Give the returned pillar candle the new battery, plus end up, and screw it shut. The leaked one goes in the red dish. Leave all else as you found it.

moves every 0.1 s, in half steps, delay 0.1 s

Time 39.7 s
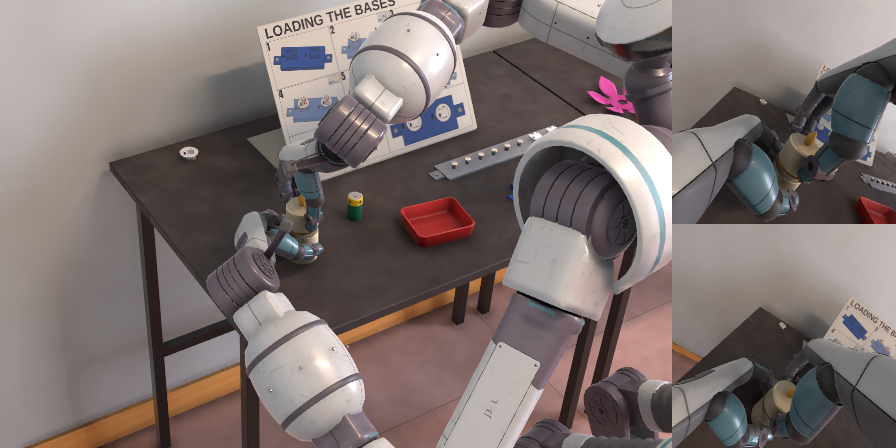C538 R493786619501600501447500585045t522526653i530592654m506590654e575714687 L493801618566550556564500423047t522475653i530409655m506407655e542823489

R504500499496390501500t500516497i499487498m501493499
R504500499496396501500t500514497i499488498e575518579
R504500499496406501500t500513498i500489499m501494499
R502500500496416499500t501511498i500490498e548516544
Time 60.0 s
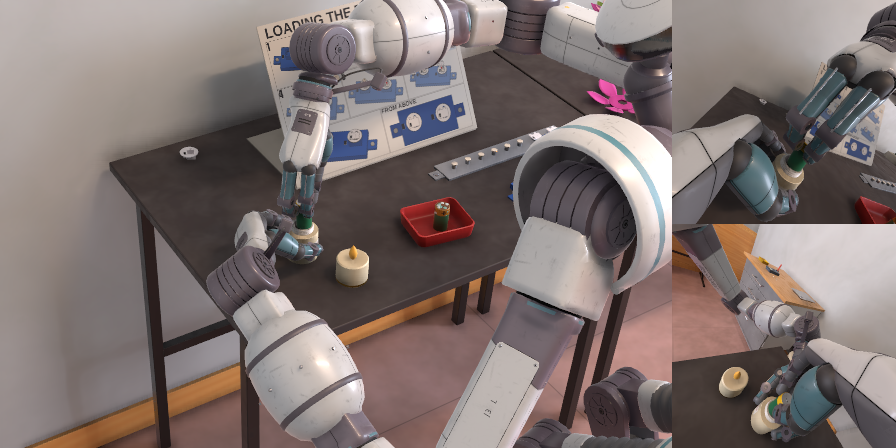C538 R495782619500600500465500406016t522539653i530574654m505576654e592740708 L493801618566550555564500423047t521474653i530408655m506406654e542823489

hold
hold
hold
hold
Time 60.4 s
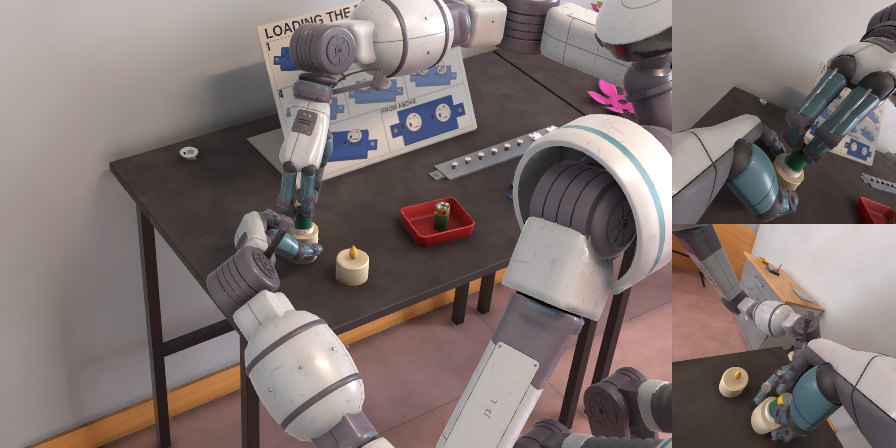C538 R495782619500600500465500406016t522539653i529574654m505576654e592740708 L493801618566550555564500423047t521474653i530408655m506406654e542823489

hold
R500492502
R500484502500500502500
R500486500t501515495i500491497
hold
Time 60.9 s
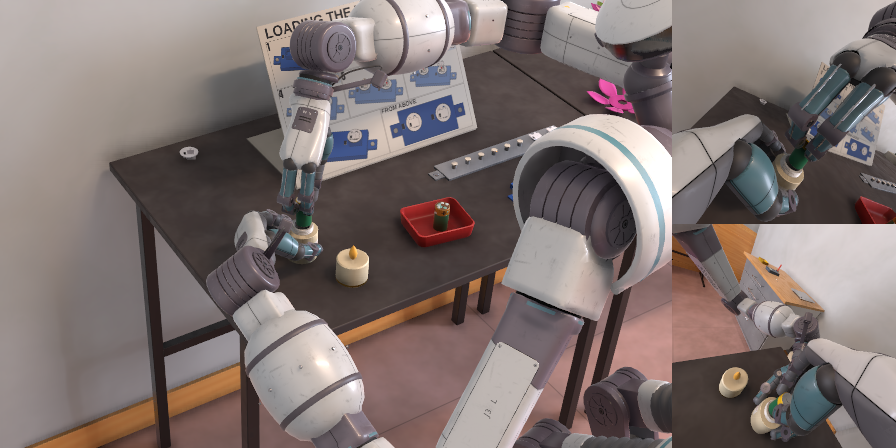C538 R495780619500600500465500406016t522539653i529574654m505576654e592740708 L493801618566550555564500423047t521474653i530408655m506406654e542823489

hold
Rt501516496m501493498
Rt501517495i499490497
R498502500m501492497
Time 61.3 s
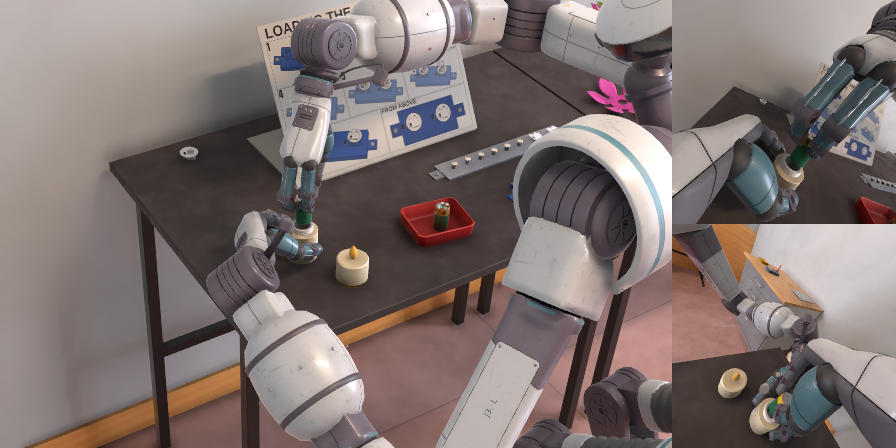C538 R495780619499600500465500406016t522539653i530574654m505576654e592739708 L493801618566550555564500423047t521474653i530408655m506406654e542823489

R499506502
R499510502t501515496m501493497
R498510500t501514496i500491497
R500510500i500492497
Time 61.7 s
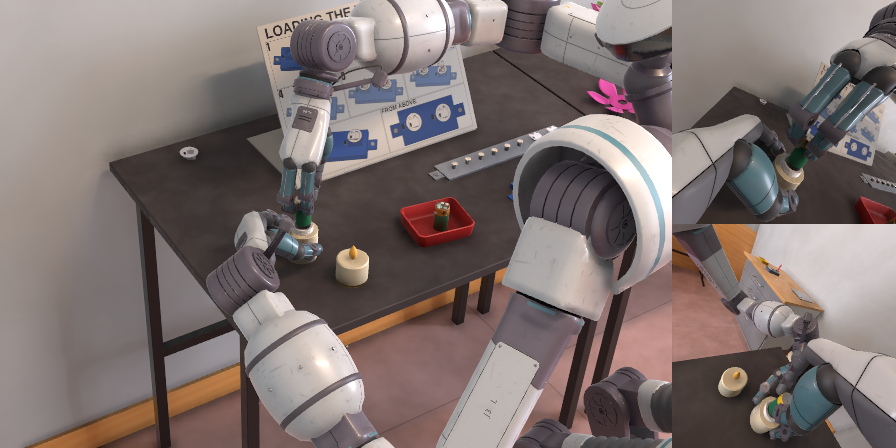C538 R495781620500600500465500406015t522539653i530574654m505576654e592740708 L493801618566550555564500423047t521474653i530408655m506406654e542823489

R500510500t501513496
R500510500
R500512500i499493498m501494498
R500512500
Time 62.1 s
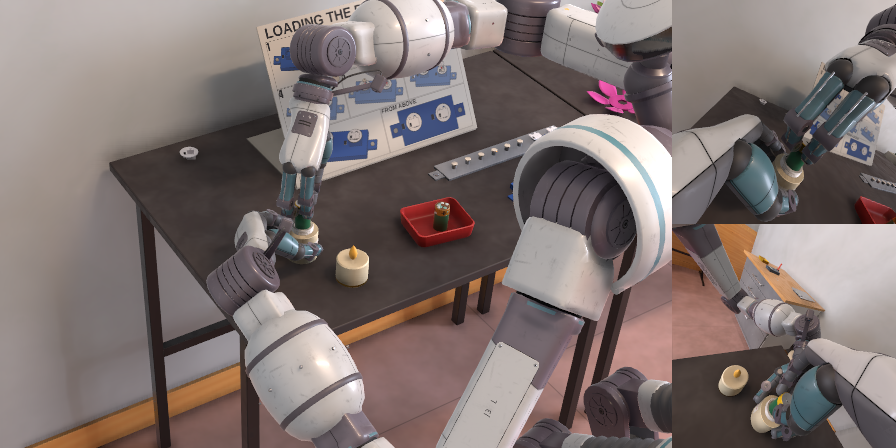C538 R495783619499600500465500406016t522539653i530573654m506576654e592742708 L493801618566550555564500423047t521474653i530408655m506406654e542823489

R500510500t501515496i499492498
R500510500
R500510500
R500512500t501513496i499492497
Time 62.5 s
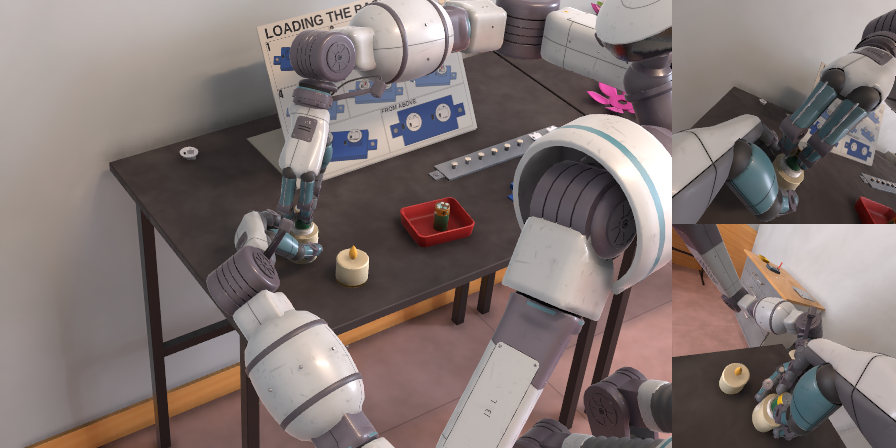C538 R495785619499600500465500406016t522539653i530574654m506577655e593743708 L493801618566550555564500423047t521474653i530408655m506406654e542823489

R500512502e500498500
R500510502t501512497i499493498
R500510500i500494498
R500512500
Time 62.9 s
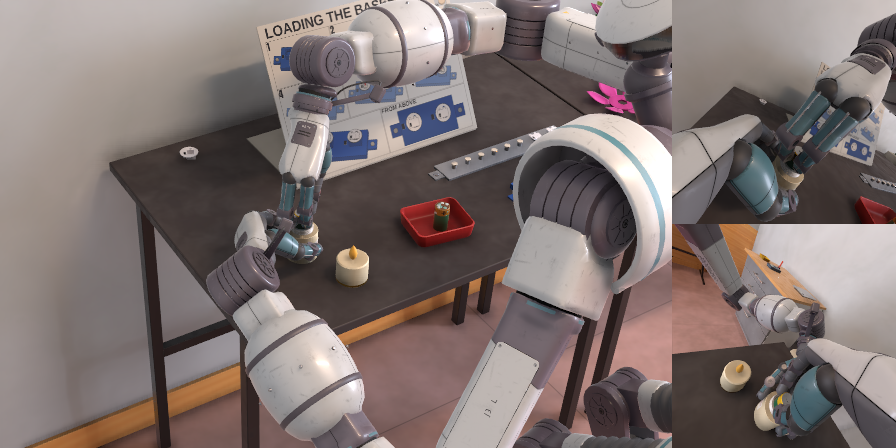C538 R495788620499600500465500406016t522539653i530574654m506577655e593744708 L493801618566550555564500423047t521474653i530408655m506406654e542823489

R500510500
hold
R500500500
hold
Lt504472493
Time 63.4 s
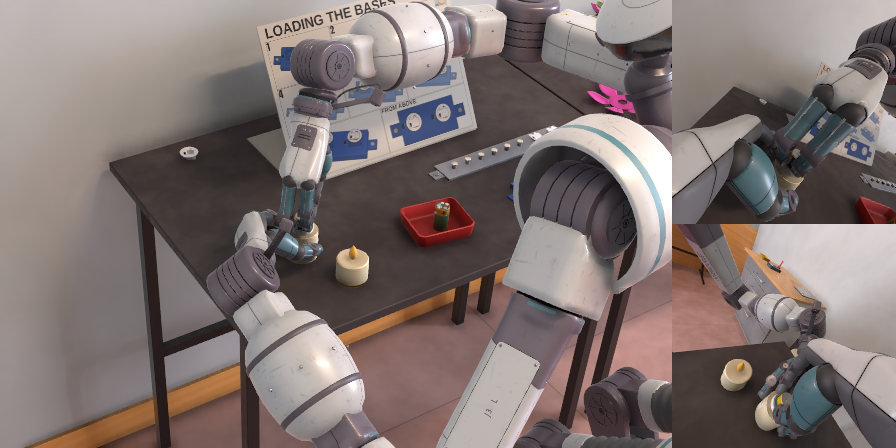C538 R495789619499600500465500406016t522539653i530574654m506576654e593745708 L493801618566550555564500423047t521474653i530408655m506406654e542823489

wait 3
Rt501509497i499495498m500496498
Rt500503499i500498499m500499499
Rt500499500i500501500m500501500
hold
Rt500499500i500501500m500501500
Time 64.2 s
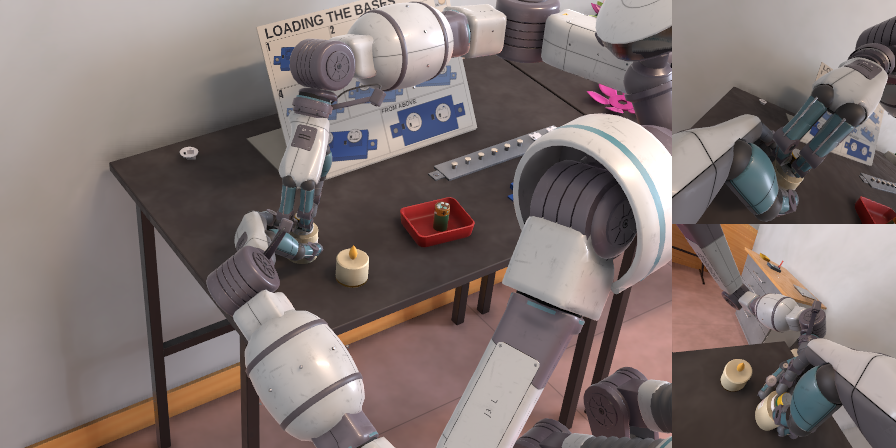C538 R495789619499600500465500406018t522537653i530574654m506577654e593745708 L493801618566550555564500423047t522474653i530408655m506406654e542823489

Ri500501500m500501500
Rt500497500i500503500m500504500
Rt500493500i500510500m500508500
Rt500490500i500513500m500512500
Rt500491500i500512500m500511500
Rt500495500m500506500
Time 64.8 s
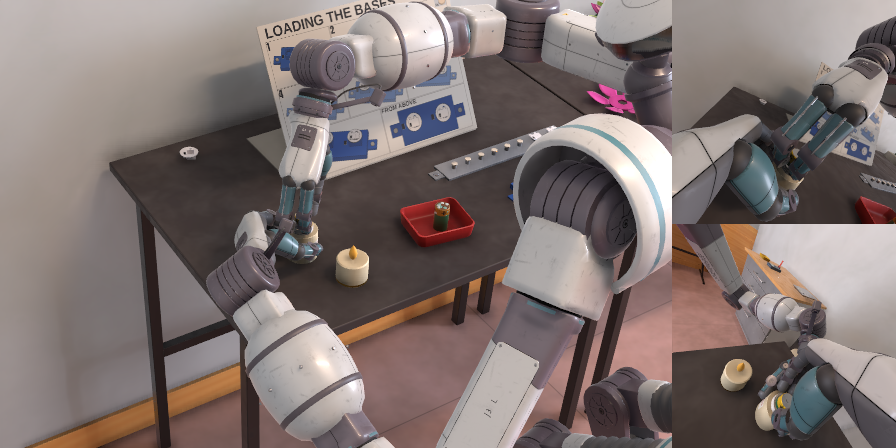C538 R495789619500600500465500406034t522531653i530583654m506585654e593745708 L493801618566550555564500423047t522474653i530408655m506406654e542823489

Rm500501500
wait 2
Ri499500500
hold
R500496500t500499500i500501500m500501500
R500478500
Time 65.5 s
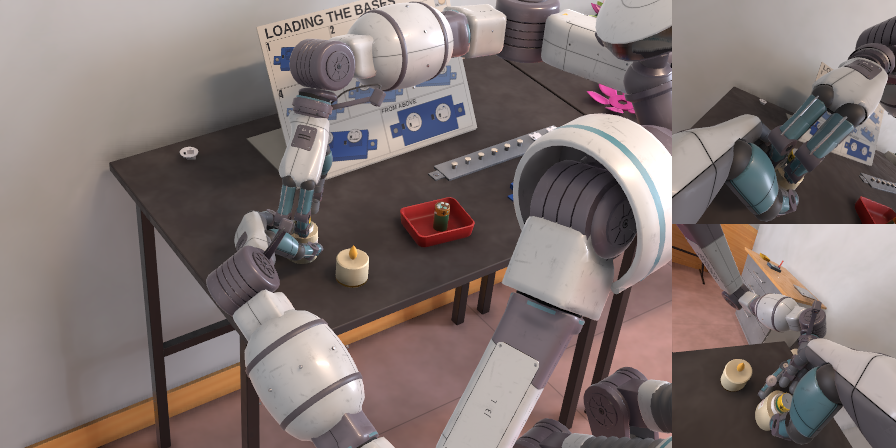C538 R495789619500600500465500406045t521525653i530590654m506590654e593745708 L493801618566550555564500423047t522474653i530408655m506406654e542823489

R503462497t500498500i500502500m500502500
R518458479t500496500i500504500m500504500
R534466461t500498500i500502500m500502500e501472504
R547484447t500496500i500504500m500504500
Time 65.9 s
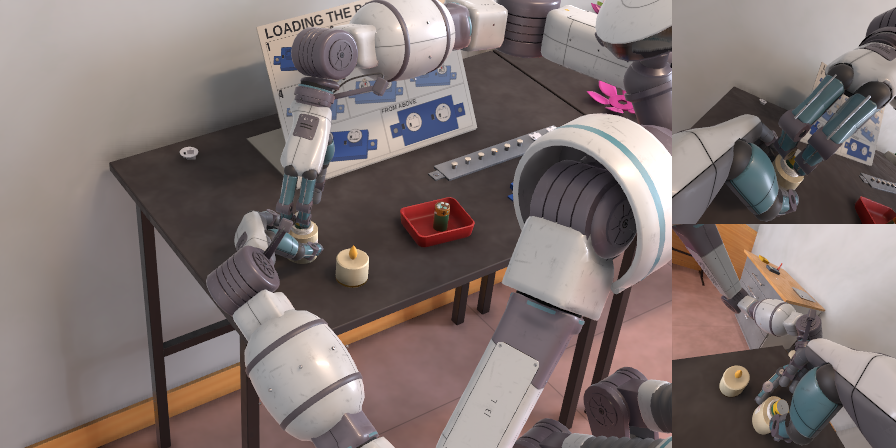C538 R496783618499600500465500406049t521524653i530592654m506592654e593742708 L493801618566550555564500423047t522474653i530408655m506406654e542823489

R552502442500498498500t500499500i500501500m500501500
R544510452t500495500i500505500m500505500
R529506468500500498500t500493500i500507500m500507500
R515504484t500490500i500510500m500510500
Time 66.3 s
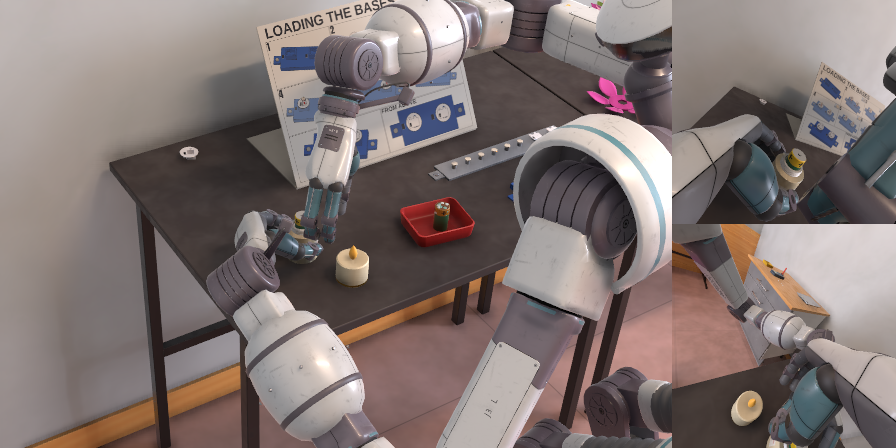C538 R506781606500600500466500406055t521521653i530596654m506596654e593739708 L493801618566550555564500423047t522474653i530408655m506406654e542823489

Rt500492500
hold
hold
R513516503e510504508
